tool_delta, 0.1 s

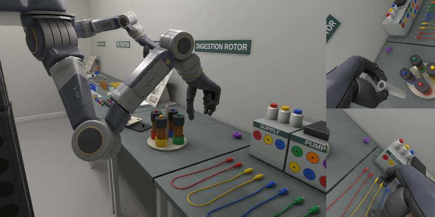R 112 213 655, 0 100 0, 78 0 62, 57, tips 15 10 124, 24 83 125, 6 83 125, -10 40 66, -21 39 60. L -49 113 1065, 0 100 0, -100 0 9, 13, tips 15 -34 124, 24 -62 125, 6 -62 125, -10 -42 56, -22 -42 51. Base. Camera 1245, 0 29 96, 100 1 0

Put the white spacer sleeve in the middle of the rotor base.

R500500500500500500499t500500500i501500500m500500500r500500500l500500500 L541466496500500484487t502483494i498509497m500508497r500500500l501500500 B500500500
